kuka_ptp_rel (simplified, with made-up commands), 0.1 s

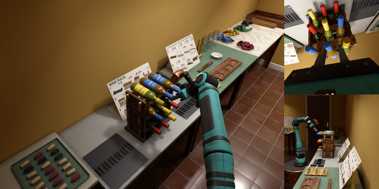R joints 48 -23 107 34 72 -57, 440 -243 375, 66 6 -75, -9 100 0, 36. Base. Camera -64 462 1085, 57 -52 -64, -66 -75 1

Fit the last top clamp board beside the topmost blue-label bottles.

PTP_REL {A1 1.97, A2 1.72, A3 0.24, A4 0.93, A5 -0.36, A6 -2.89}
